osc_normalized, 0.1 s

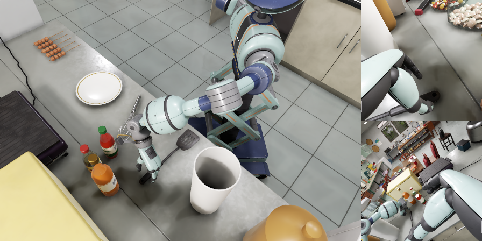R 419 -72 1407, -28 87 -41, 96 24 -13, 96, tips 15 -12 123, 21 106 124, 4 106 125, -13 107 122. L 531 568 921, 24 16 -96, 71 -70 6, 35, tips 15 -12 124, 14 -81 126, 6 -44 74, -10 -40 66. Camera 438 934 1826, -5 -57 -82, -100 3 4

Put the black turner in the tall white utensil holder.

[0.000, 0.000, 0.000, 0.000, 0.000, 0.000, -1.00, 0.000, 0.000, 0.000, 0.000, 0.000, 0.000, 0.000, 0.000, 0.000, 0.000, 0.000, 0.000, 0.007, -0.012, -0.044, 0.000, 0.000, 0.000, 0.40, 0.000, -0.013, 0.000, 0.000, 0.012, 0.000, 0.000, 0.000, 0.000, 0.000, 0.000, 0.000]
